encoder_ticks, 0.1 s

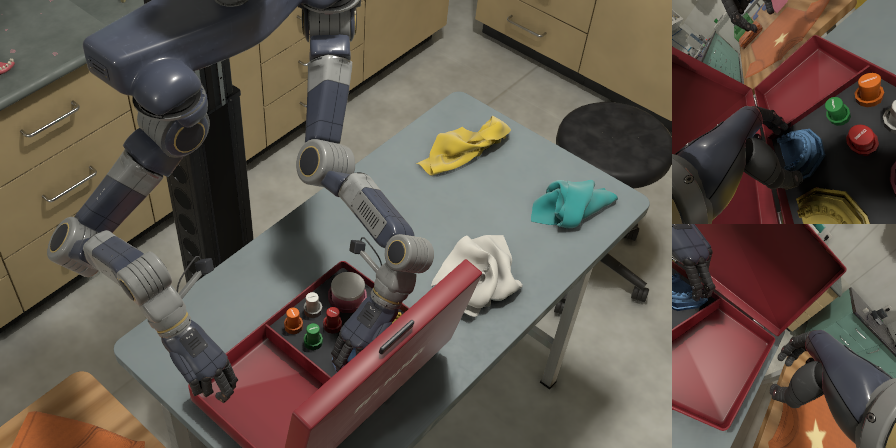R joints 98 51 -67 106 60 -81 -9, 403 -449 972, 0 1 -100, 100 0 0, 38, tips 15 20 124, 24 74 125, 6 73 125, -10 40 66, -22 39 60. L joints -46 58 41 43 1 -81 -74, 509 -184 875, 0 0 -100, 4 100 0, 70, tips 15 -4 124, 24 -89 126, 6 -90 125, -10 -41 65, -22 -39 59. Torso joints 605. Base. Camera 1146 -961 2353, -45 50 -74, 74 67 0
3168,2624,1290,3254,2730,1124,1945,38,15,20,124,24,74,125,6,73,125,-10,40,66,-22,39,60,1519,2709,2519,2534,2063,1123,1203,70,15,-4,124,24,-89,126,6,-90,125,-10,-41,65,-22,-39,59,605,0,0,2048

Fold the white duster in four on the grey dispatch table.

3168,2625,1290,3254,2730,1124,1945,38,15,20,124,24,74,125,6,73,125,-10,40,66,-22,39,60,1499,2710,2524,2589,2053,1083,1224,70,15,-4,124,24,-89,126,6,-90,125,-10,-40,66,-21,-39,59,605,0,0,2048
